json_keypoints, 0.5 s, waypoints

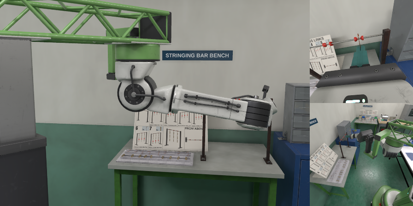R 1083 -18 1098, 79 59 -14, 60 -80 0, 0. Base. Camera -325 -743 1337, 69 71 -14, 71 -70 0
{"arm": {"points": [987.4, -89.3, 1114.3, 1076.4, -9.8, 1097.9, 1088.7, -26.2, 1097.8]}, "base": [0.0, 0.0, 0.000]}

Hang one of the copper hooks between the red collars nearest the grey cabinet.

{"arm": {"points": [991.1, -85.9, 1087.9, 1081.1, -5.9, 1086.1, 1093.1, -21.9, 1086.0]}, "base": [0.1, -0.2, 0.000]}
